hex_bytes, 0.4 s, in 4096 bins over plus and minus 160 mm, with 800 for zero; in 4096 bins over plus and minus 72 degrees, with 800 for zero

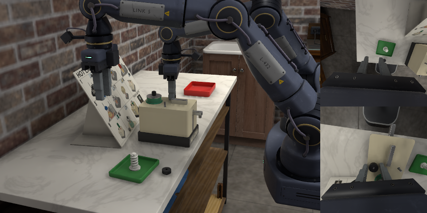R 32 402 1229, 0 100 0, -13 0 -99, 35. L -155 282 891, 0 100 0, 34 0 94, 30. Base. Camera 555, -1 34 94, 100 3 0

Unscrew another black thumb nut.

7FC7FD7FF8047FD859CFD800800800800800800BA4800800800
